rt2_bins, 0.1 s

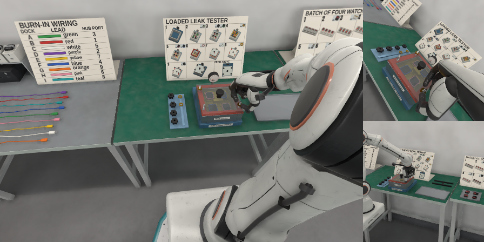R 491 -151 96, 0 1 -100, 93 38 1, 10, tips 24 44 155, 25 89 157, 9 62 103, -14 59 89, -30 54 80. Base. Head -6 54. Camera 14 148 673, 59 -6 -81, -10 -99 0

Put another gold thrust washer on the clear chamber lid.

0 127 128 134 128 128 128 237 128 128 128 128 128 128 128 128 129 128 128 128 128 128 128 128 128 128 128 128
